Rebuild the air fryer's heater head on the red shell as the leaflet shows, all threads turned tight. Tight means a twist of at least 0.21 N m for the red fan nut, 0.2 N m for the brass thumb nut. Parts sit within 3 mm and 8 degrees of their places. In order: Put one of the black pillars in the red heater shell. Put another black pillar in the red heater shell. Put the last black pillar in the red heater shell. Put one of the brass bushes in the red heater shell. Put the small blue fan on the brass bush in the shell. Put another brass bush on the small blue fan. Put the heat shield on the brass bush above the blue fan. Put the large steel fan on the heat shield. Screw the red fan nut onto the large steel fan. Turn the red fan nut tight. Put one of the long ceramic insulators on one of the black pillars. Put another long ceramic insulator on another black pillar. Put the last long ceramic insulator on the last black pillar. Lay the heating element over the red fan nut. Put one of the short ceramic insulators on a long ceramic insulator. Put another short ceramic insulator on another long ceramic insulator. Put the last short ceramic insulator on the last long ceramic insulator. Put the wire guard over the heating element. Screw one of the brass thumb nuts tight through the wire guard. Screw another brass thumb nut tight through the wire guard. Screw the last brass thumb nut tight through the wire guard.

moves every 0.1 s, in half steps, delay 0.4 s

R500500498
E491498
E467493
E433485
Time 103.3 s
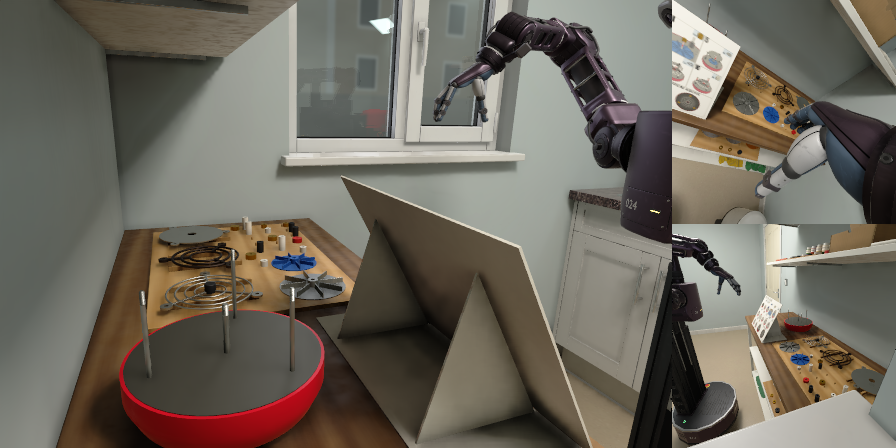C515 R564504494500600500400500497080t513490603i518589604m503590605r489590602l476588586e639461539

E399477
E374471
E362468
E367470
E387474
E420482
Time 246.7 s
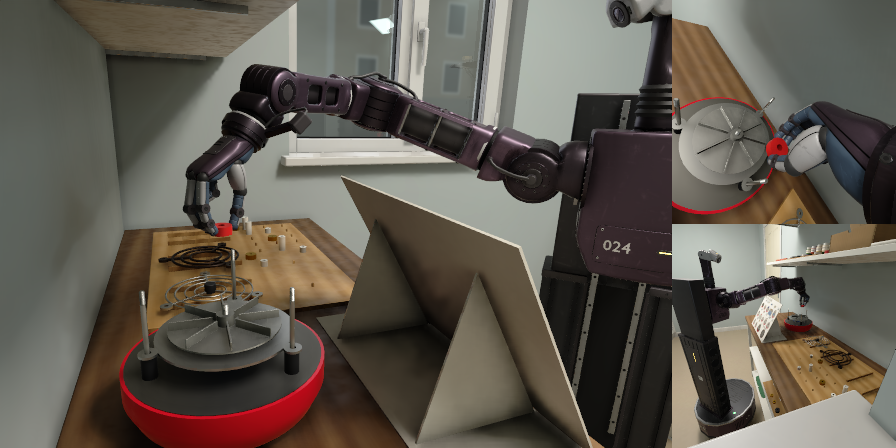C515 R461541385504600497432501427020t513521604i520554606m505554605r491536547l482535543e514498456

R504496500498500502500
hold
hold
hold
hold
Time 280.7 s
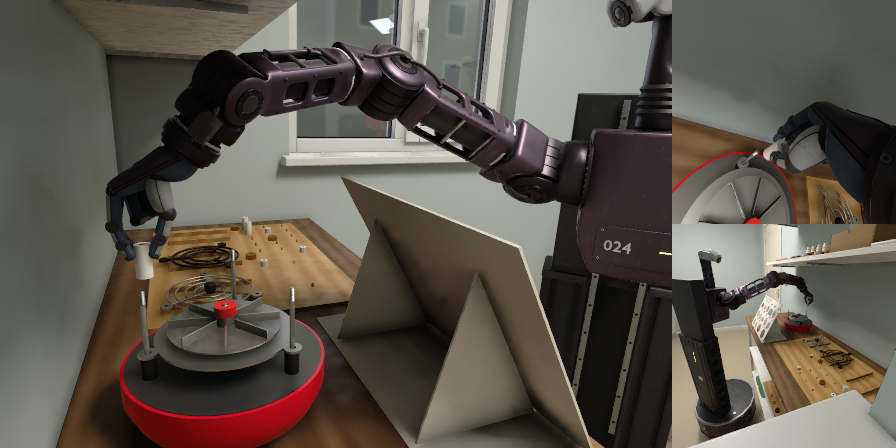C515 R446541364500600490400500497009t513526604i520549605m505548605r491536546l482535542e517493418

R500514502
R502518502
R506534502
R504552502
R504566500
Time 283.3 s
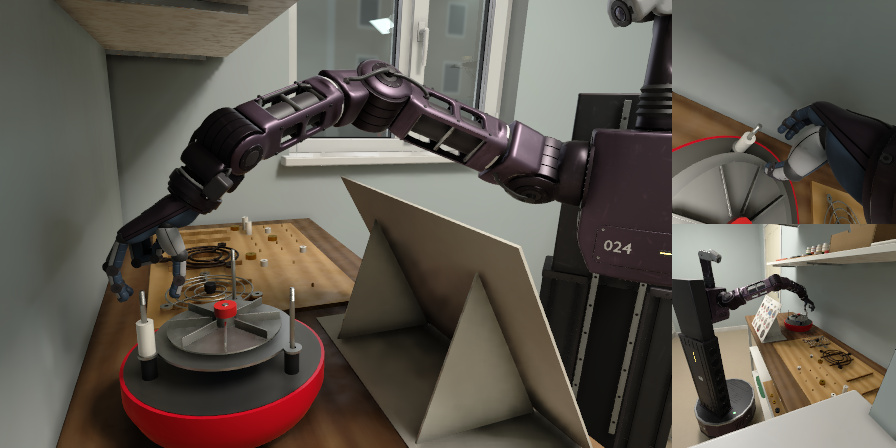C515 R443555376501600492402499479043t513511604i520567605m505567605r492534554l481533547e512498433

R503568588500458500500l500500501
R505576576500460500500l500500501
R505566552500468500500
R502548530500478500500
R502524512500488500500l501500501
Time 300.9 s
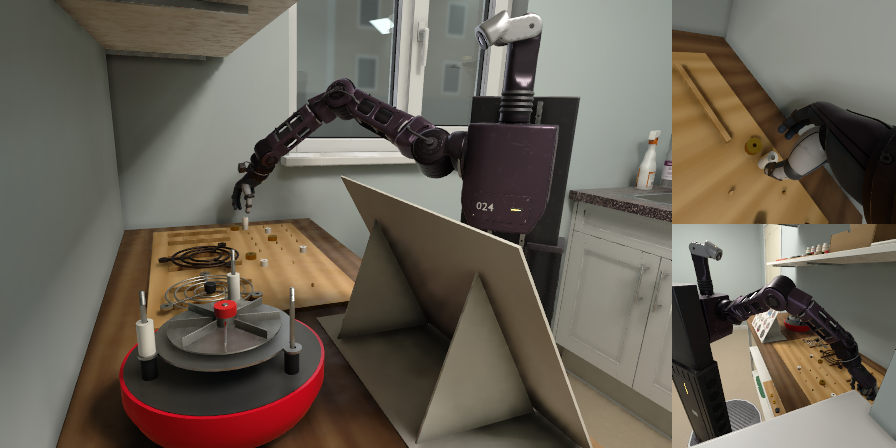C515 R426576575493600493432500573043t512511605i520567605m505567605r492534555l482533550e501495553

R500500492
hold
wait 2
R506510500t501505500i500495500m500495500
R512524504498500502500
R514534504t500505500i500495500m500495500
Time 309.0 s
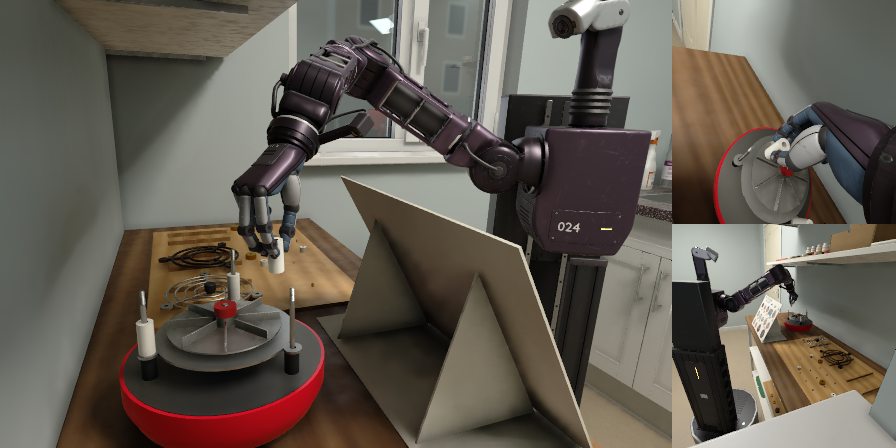C515 R482540370508599494438500421009t513528605i520549605m505550605r491536547l482535543e507484456

R530510481499500502500
R533514480
R523516483
R510514491
R501514496
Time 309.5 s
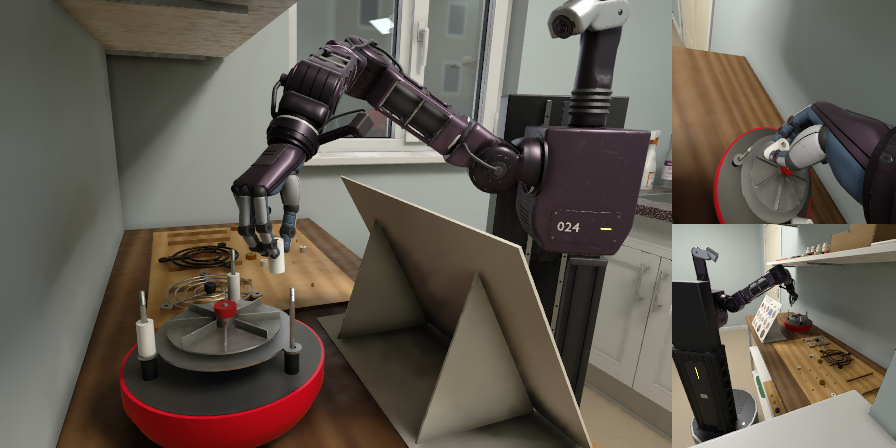C515 R483541369508599493438500421009t513527605i520549605m505550605r491536547l482535543e507483454

R500516500t501515495m500493496
R504524501
R504542501
R503560499
R502572501e494514475
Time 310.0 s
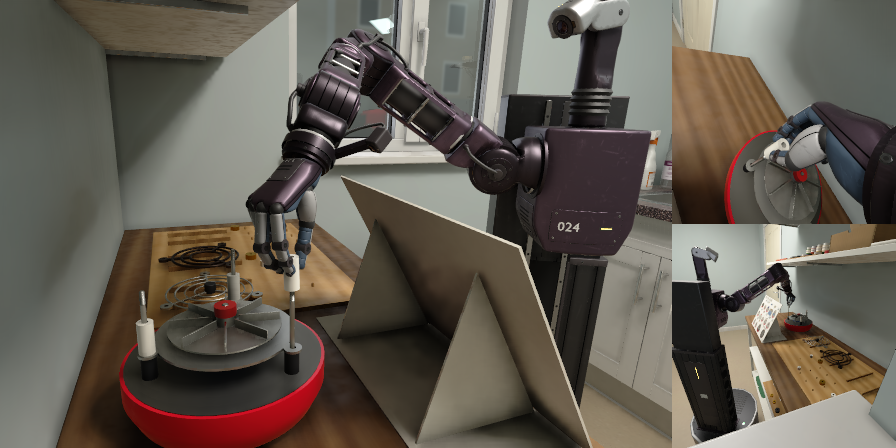C515 R486544366507600493438499421009t513527605i520549605m505550605r491536547l482535543e508482451

R502570501
R502552501
R502532501
R502512501
hold
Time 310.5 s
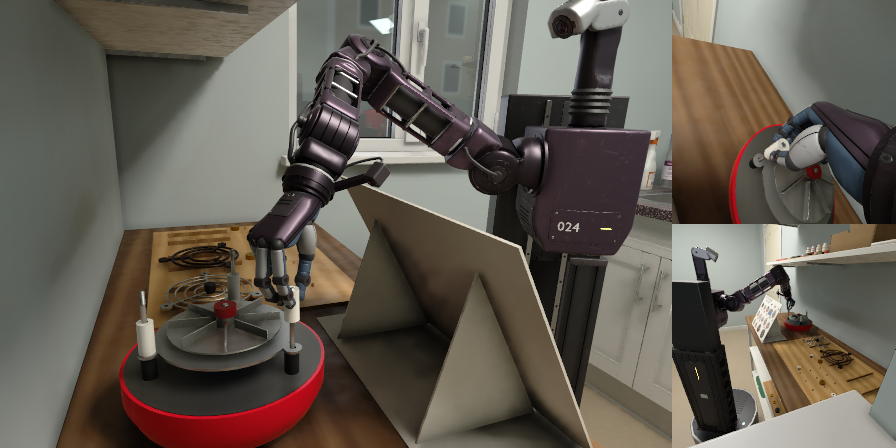C515 R487557366507600493438499421009t513527605i520549605m505550605r491536547l482535543e507485447

hold
Rt501512497i499494498m500495498
R502500501t500504499i500498499m500498499
R502498501t500499500i500501500m500501500
R502496501t500497500i500503500m500503500
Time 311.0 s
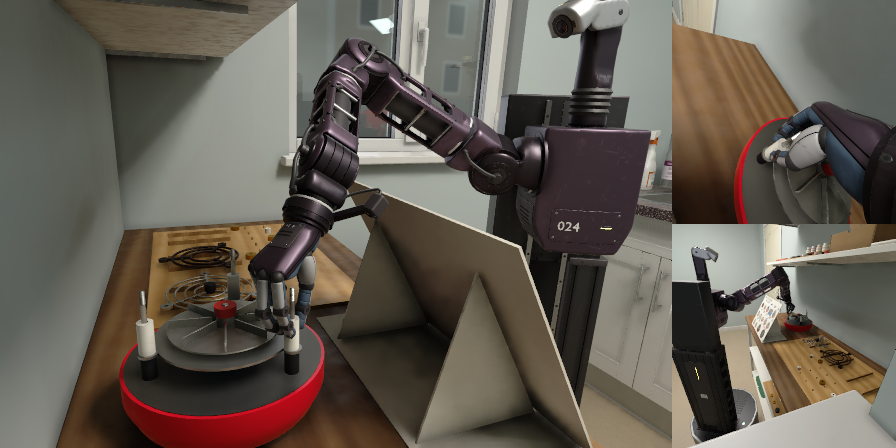C515 R487563366507599493438499421009t513527605i520549605m505550605r491536547l482535543e506486446

R499486504t500495500i500505500m500505500
R493474508500502500500t500484499i500518499m500518500r500500501l500500502
R479458524501508503500t500475499i500528499m500526500r500498505l500499503
R466450543501516503500t500476500i499526500m500525501r500499504l500498505
R449448567502520501500m500515500l500499503
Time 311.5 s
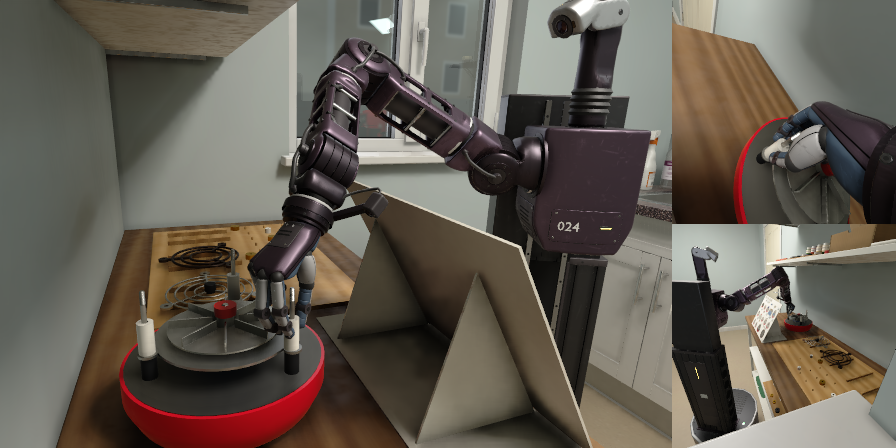C515 R486562366507600493438499421016t513524605i521552605m505553605r491536547l482535543e506486446

R437456582502522501500r500500502l500500502e504488567
R430466592504524501500l501500501e507490566
R430472596504524501500r500500502l501500501e510492563
R435480596504524501500r500500502l500500501
R433484600504524501500l500500501
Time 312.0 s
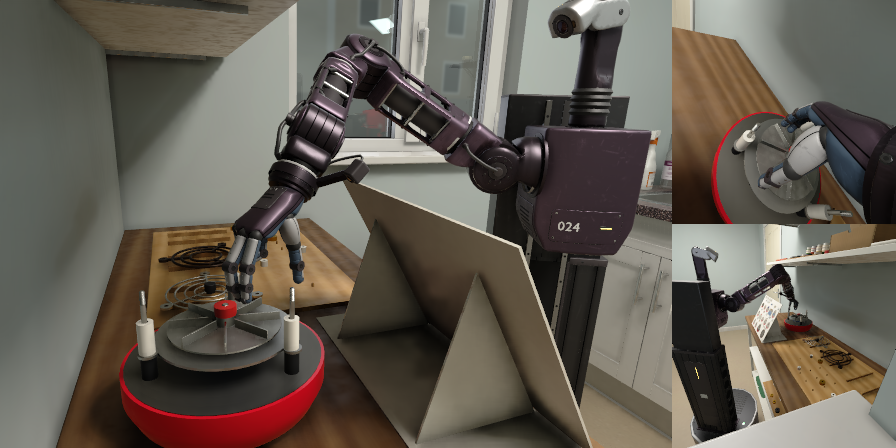C515 R477552378506600493429500429073t513496605i520582605m505582605r491534552l481533548e507483458

R437492601504524501500r500500502l500500501
R438498603504524501500
R442506605504524501500l501500501
R446510606504524501500e513498536
R450516607503524503500e512500532
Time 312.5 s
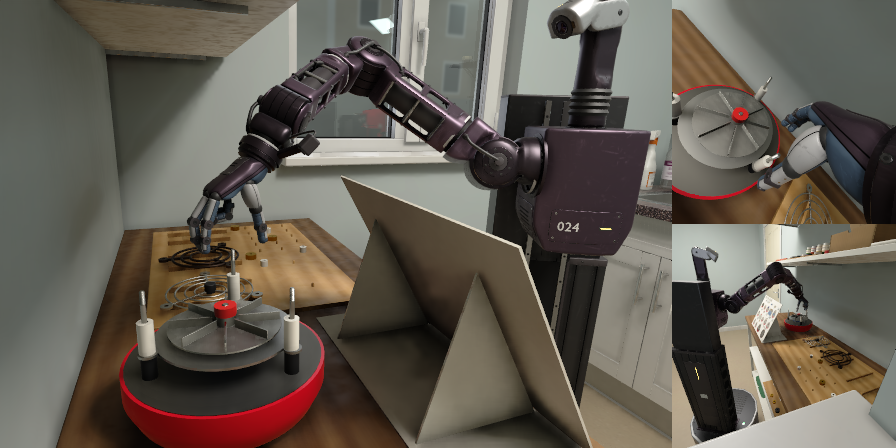C515 R460547402504600494417501445074t513496605i520583605m505583605r492534555l482533549e509482473

R454522607505524504500
R457528606504522501500
R459530606504522501500
R461536607504520501500
R462536608504520501500
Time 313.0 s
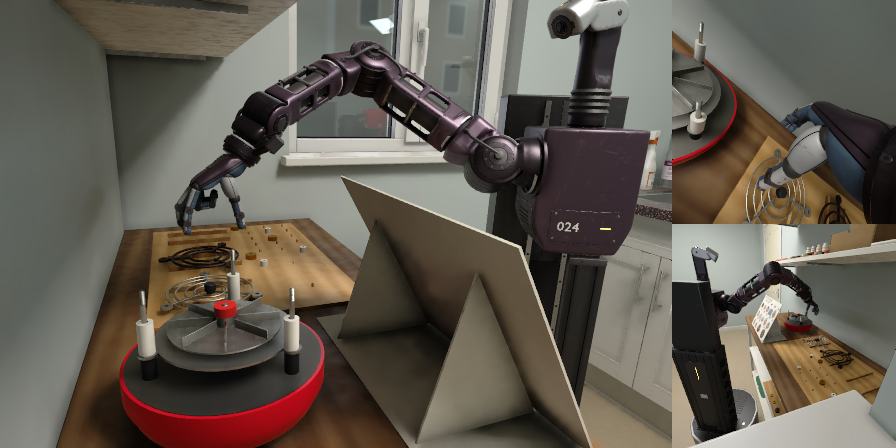C515 R446550428502600496407500463074t513496605i520583605m505583605r492534556l482533550e513482483

R463538606504518501500
R463538606504518501500
R465538606504516501500
R466538605502516501500
R466540605502516501500
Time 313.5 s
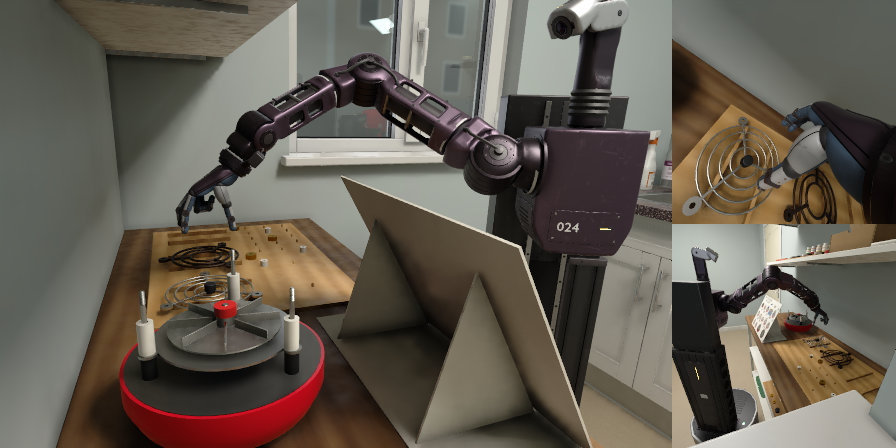C515 R436559455501600497402501479074t513496605i520583605m505583605r492534556l482533550e513488491

R464542604504516501500
R464544602504516501500
R464546598504516501500
R470542579504516501500
R480534552503514503500
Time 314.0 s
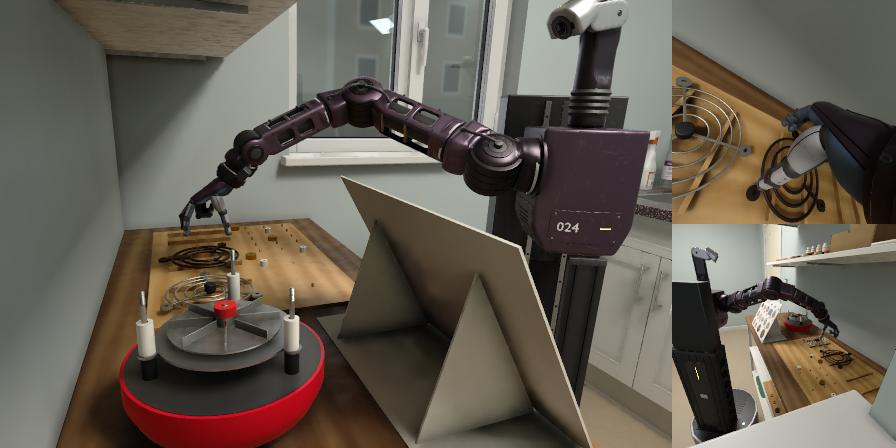C515 R427569481501600498400501492074t513496605i520583605m505583605r492534556l482533550e511501499

R491518525502510501500
R499506508
hold
hold
hold
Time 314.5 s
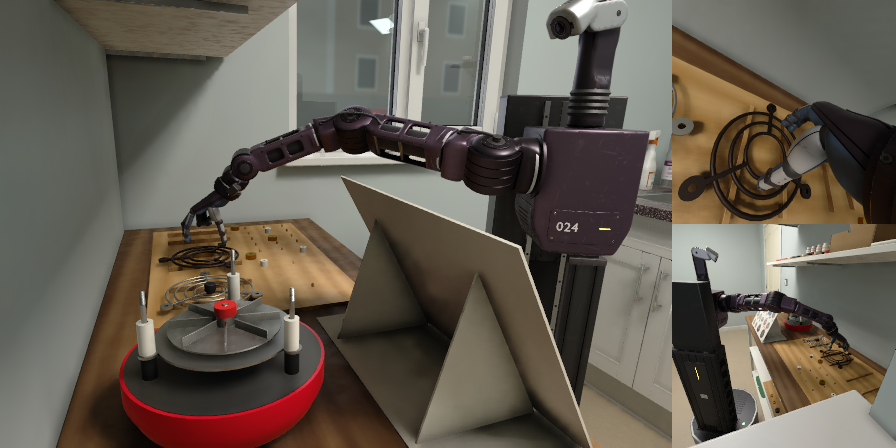C515 R420579498500600500400500504074t513496605i520583605m505583605r492534556l482533550e508514500

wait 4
R501514496501500503500
R501530498
R499540497
R499540497
R501534496
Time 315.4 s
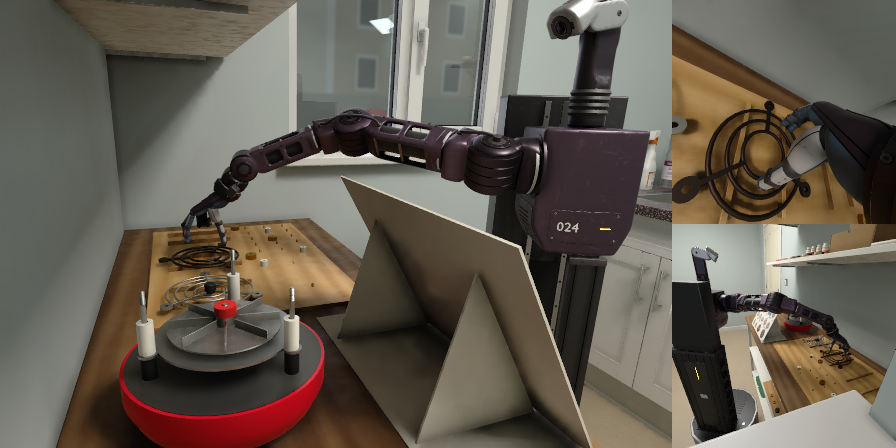C515 R420579499500600500400500505074t513496605i520583605m505583605r492534556l482533550e508514500

R503524497
R503512497
R503504497m500499500
Rt500508501i500496500m500496500r500500499l500500499
Rt500514502i500493501m500493500r500500497l500500498
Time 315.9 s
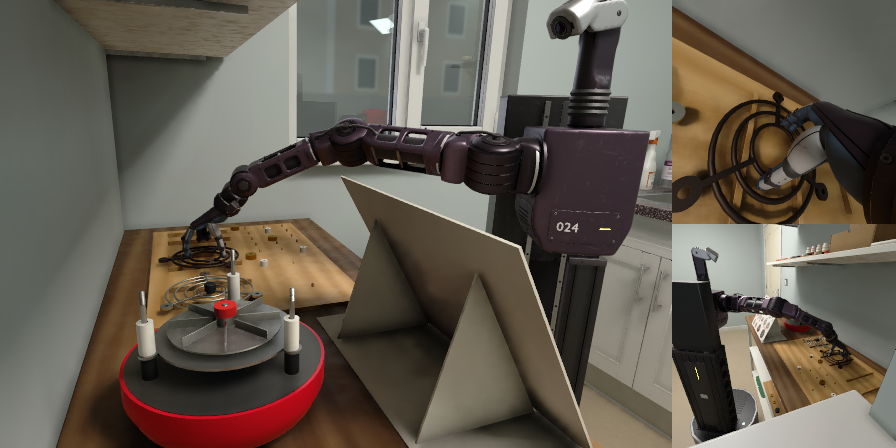C515 R420588499499600500400499505075t512495605i520583605m505583605r492534556l482533550e506520499

Rt500516502i500492501m500492500
Rt501518502i499491502m500491500l501500498
Rt501519501m500490500r500500498l501500498
Rt501519501i499489501m500489500r500500498
Rr500500498l500500498
Rr500500498l500500498
hold
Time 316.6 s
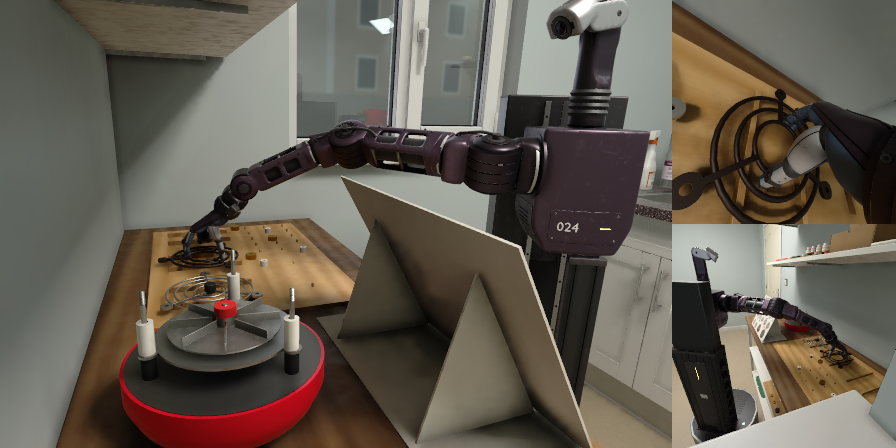C515 R420589499500600500400500505070t512498605i520582606m505581605r492534552l483533547e506521499

Rt501520501m500491500r500500498l500500498
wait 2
Rr500501499l500501499
hold
R503496497
R503490497
R504480495r500501499l500501500
R507464487500498500500e499474497
R512450472500496500500
R520440443500494500500
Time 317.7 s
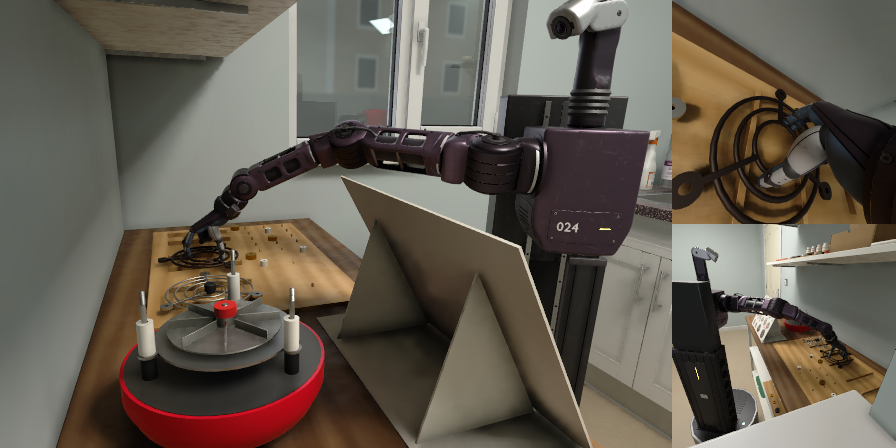C515 R420589499500600500400500505070t513498605i520581606m505580606r492535548l482534543e506520499

R526438414500492500500
R528440395500492500500
R527442391500492500500
R527440393500492500500
R526436395498492499500
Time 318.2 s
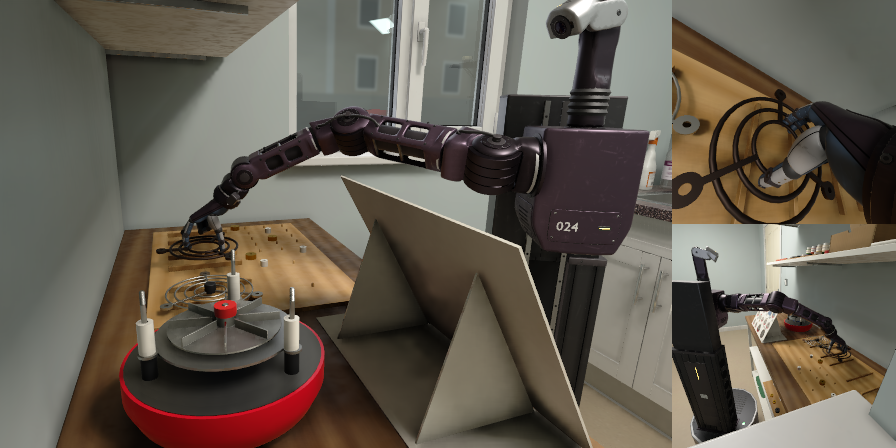C515 R422579492500600500400500502069t513498605i520581606m505580606r492536547l482535543e508507497

R526434395498492499500
R526434395498492499500e505456461
R530438396500492500500
R533440393500492500500
R536448390500492500500
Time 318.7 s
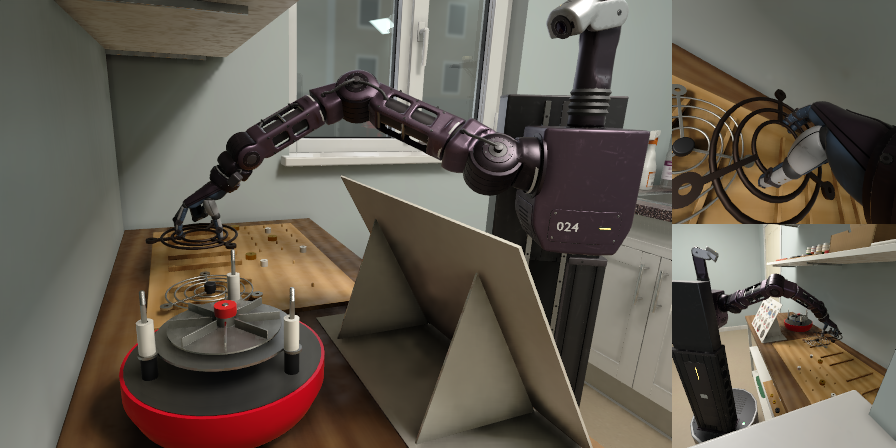C515 R428565466500600500400500495069t513498605i520581606m505580606r492536547l482535543e509492489

R538454390498494499500
R540462391498494499500
R543466390498494499500e502480446
R546472387500494500500
R548478386500494500500
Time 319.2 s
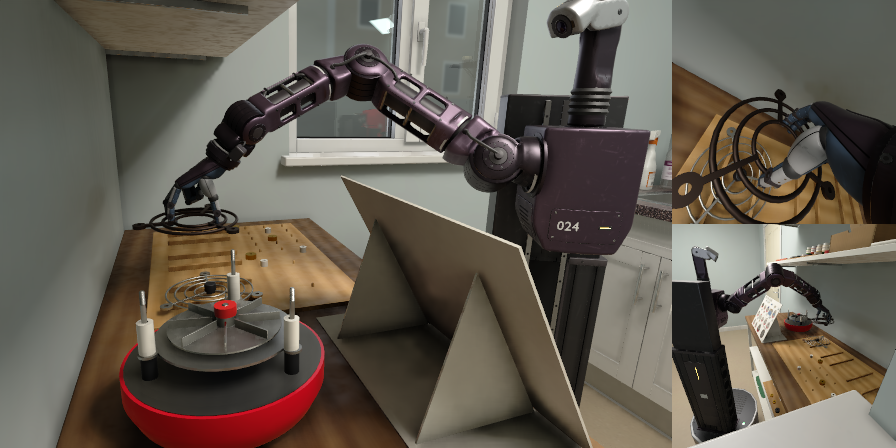C515 R435551440500600501401500489069t513498605i520581606m505580606r492536547l482535543e511482478

R550484388
R550490388498496499500
R552494389498496499500t500519501i498489501m501491499e504494423
R552498387498496499500
R554504388498496499500e504508423
